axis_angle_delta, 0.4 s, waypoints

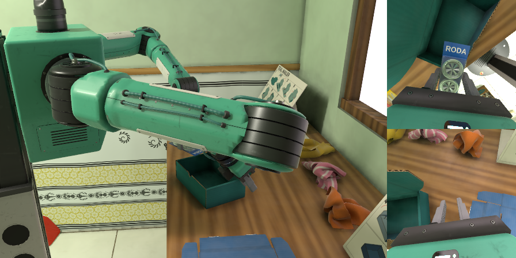R 515 -220 129, 54 3 -84, 7 -100 1, 28. L 449 95 143, 0 0 -100, -95 -32 0, 55. Base. Camera 16 -983 674, 36 85 -38, 92 -40 -1

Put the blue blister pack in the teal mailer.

right position: 0.0 -0.1 -0.1
left position: 3.8 -9.6 -2.5; rotation: -0.02 0.02 -1.00 14.5; gripper: 5.0
base: 0.0 0.0 0.0
